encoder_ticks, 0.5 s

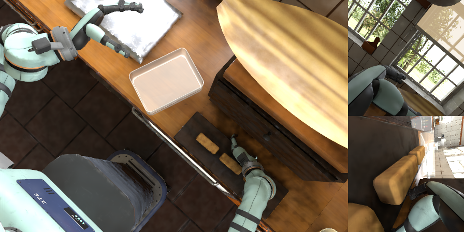R joints 23 38 -23 75 96 -56 -87, 530 -263 915, 58 -2 -82, 4 100 1, 81, tips 12 -10 103, 17 89 104, 3 90 105. L joints 55 43 -11 136 65 -100 162, 448 103 1449, 49 -87 -8, -87 -50 5, 81, tips 13 10 103, 18 -89 104, 3 -89 105. Torso joints 404. Camera 306 -141 1999, 13 13 -98, 67 -74 -1
2307,2483,1788,2902,3136,1413,1062,81,12,-10,103,17,89,104,3,90,105,2676,2539,1922,3594,2788,913,3887,81,13,10,103,18,-89,104,3,-89,105,404

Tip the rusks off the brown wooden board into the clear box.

2187,2538,1796,3073,3079,1453,1138,81,14,-11,103,18,89,104,3,90,105,2676,2538,1922,3593,2788,913,3887,81,13,10,103,18,-89,104,3,-89,105,404
